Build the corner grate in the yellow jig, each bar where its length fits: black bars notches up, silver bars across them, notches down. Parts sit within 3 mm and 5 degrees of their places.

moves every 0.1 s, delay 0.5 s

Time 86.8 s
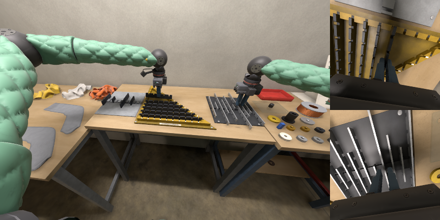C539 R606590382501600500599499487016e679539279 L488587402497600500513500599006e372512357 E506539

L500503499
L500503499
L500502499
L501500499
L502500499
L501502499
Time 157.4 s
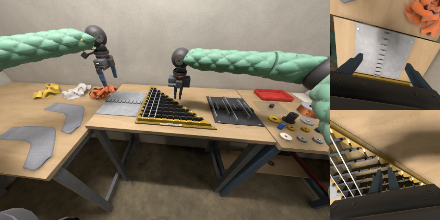C539 R523583389500600500599500488015e637528333 L419564407500600500512500599110e328521319 E506539

R564499499e531506465
R564499499
R561501498
R557506498
R546511499e516509477
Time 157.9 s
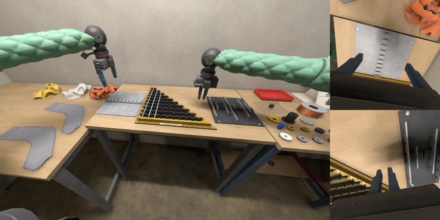C539 R557583388500600500599500488015e659532313 L418564407500600500512500599110e327521319 E506539

R536514499e511506483
R524512499e506507491
R515508499
R506503499
R502500499
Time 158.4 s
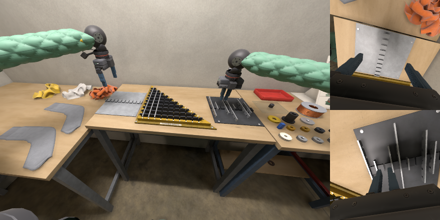C539 R587586388500600500599500488015e672536294 L418564407500600500512500599110e327521320 E506539

hold
hold
R500499499
hold
hold
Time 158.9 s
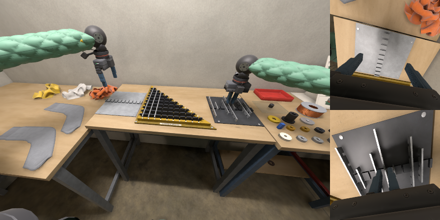C539 R594590387500600500599500488015e675537290 L418564407500600500512500599110e327521320 E506539

R499499499
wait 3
R501503499
R501508499
R500510499
R500508499
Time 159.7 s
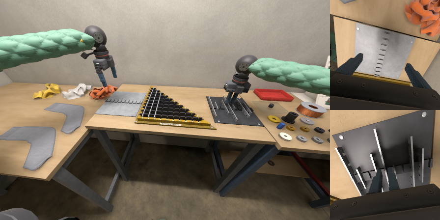C539 R594590388500600500599500488015e675537290 L418564407500600500512500599110e327521320 E506539

R500505499
R500502499500500500485
R500500499
hold
hold
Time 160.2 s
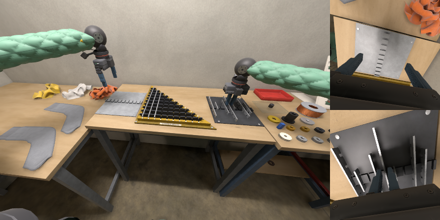C539 R594594387500600500599500488015e675539290 L418564407500600500512500599110e327521320 E506539

R501498499
R501493499
R500485499
R498475499
R494468499e494489509
R483472499e490487515
